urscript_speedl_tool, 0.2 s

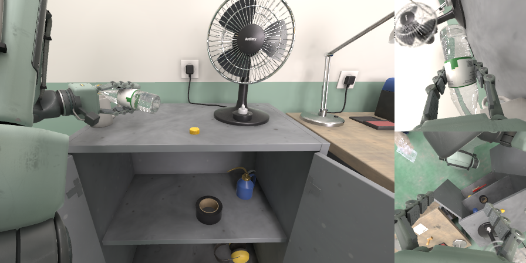R 151 -89 126, 0 100 0, -72 0 69, 116. L -200 124 560, 69 8 72, -18 98 5, 57. Head 44 23. Camera 1125, 0 39 92, 100 0 0

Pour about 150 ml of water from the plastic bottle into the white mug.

speedl(in_tool([0.000, 0.000, 0.000, 0.00, 0.00, 0.00]), a=5) # right
rq_move(0) # right
speedl(in_tool([-0.001, -0.036, -0.002, 0.13, -0.02, -0.25]), a=5) # left
rq_move(143) # left
set_head([0.00, 0.00])
